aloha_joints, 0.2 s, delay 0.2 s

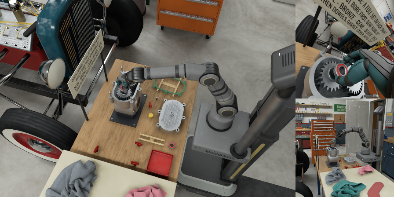R joints -10 24 2 77 -32 53 56, 607 49 991, 2 1 -100, 87 -50 1, 34, tips 13 16 104, 21 62 106, 5 63 105. Torso joints 460. Base. Camera 270 761 2028, 15 -54 -83, -96 -28 1
[-0.180, 0.418, 0.043, 1.348, -0.555, 0.918, 0.981, 0.42, 0.013, 0.016, 0.104, 0.021, 0.062, 0.106, 0.005, 0.063, 0.105, 0.460, 0.000, 0.000, 0.000]

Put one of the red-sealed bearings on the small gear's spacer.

[-0.180, 0.420, 0.043, 1.350, -0.555, 0.916, 0.982, 0.48, 0.013, 0.014, 0.104, 0.021, 0.065, 0.106, 0.005, 0.064, 0.105, 0.460, 0.000, 0.000, 0.000]
